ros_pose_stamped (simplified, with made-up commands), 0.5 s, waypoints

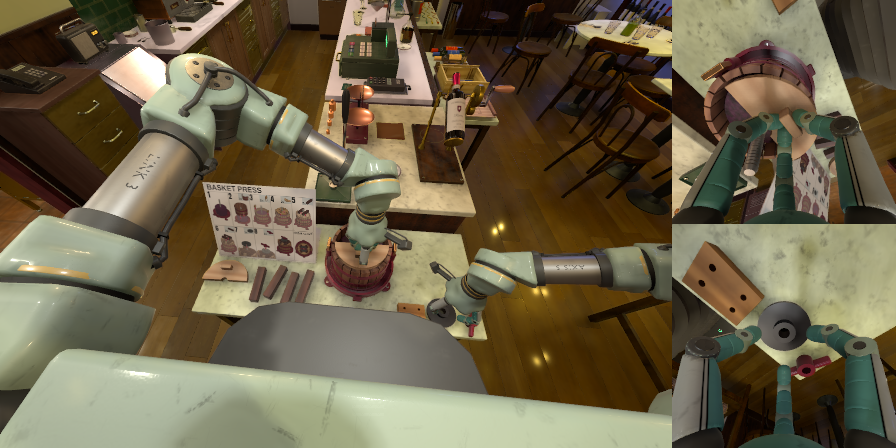R 328 -284 714, 0 0 -100, 31 -95 0, 59, tips 0 -37 146, 33 19 146, -32 19 146. L 407 -35 847, -2 0 -100, -100 3 2, 8, tips 0 19 146, 6 -4 146, -9 -4 145. Base. Head 5 54. Camera 99 5 1389, 58 6 -81, 9 -100 0
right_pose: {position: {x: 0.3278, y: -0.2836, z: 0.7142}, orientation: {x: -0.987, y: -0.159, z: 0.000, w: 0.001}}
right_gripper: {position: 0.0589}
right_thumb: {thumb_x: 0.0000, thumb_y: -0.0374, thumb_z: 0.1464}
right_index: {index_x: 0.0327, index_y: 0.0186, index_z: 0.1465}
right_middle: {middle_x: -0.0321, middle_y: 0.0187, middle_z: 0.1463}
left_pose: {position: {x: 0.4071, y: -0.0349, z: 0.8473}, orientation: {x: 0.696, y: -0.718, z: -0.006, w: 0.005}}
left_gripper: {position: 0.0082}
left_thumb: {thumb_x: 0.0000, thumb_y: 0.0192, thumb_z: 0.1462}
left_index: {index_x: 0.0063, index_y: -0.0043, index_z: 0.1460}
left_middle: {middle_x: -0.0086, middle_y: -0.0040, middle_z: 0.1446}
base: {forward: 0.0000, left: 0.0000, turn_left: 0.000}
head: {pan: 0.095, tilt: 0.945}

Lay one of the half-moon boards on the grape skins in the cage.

right_pose: {position: {x: 0.3278, y: -0.2834, z: 0.7142}, orientation: {x: -0.988, y: -0.154, z: 0.000, w: 0.000}}
right_thumb: {thumb_x: 0.0000, thumb_y: -0.0375, thumb_z: 0.1463}
right_index: {index_x: 0.0320, index_y: 0.0190, index_z: 0.1469}
right_middle: {middle_x: -0.0323, middle_y: 0.0187, middle_z: 0.1462}
left_pose: {position: {x: 0.4150, y: -0.0341, z: 0.8313}, orientation: {x: 0.696, y: -0.718, z: -0.005, w: 0.005}}
left_gripper: {position: 0.0000}
left_thumb: {thumb_x: 0.0010, thumb_y: 0.0010, thumb_z: 0.1366}
left_index: {index_x: -0.0045, index_y: 0.0115, index_z: 0.1353}
left_middle: {middle_x: -0.0032, middle_y: 0.0047, middle_z: 0.1396}
base: {forward: -0.0001, left: 0.0001, turn_left: 0.000}
